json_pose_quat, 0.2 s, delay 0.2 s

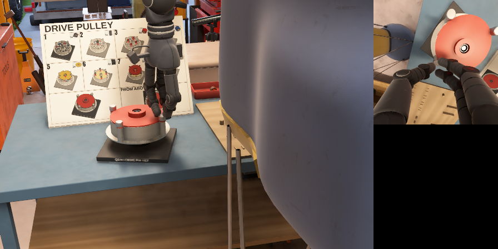R 544 169 118, 0 -1 -100, 98 20 0, 1, tips 0 -12 177, 15 14 178, -15 9 178. Camera -428 410 534, 87 -26 -42, -30 -95 -2
{"arm": {"position": [0.544, 0.169, 0.118], "rotation": [0.004, 0.633, 0.774, -0.001], "gripper": 0.001, "thumb": [0.000, -0.012, 0.177], "index": [0.015, 0.014, 0.178], "middle": [-0.015, 0.009, 0.178]}}

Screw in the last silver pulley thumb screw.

{"arm": {"position": [0.540, 0.168, 0.117], "rotation": [0.004, 0.825, 0.565, 0.000], "gripper": 0.000, "thumb": [0.000, -0.008, 0.175], "index": [0.015, 0.008, 0.176], "middle": [-0.015, 0.007, 0.177]}}
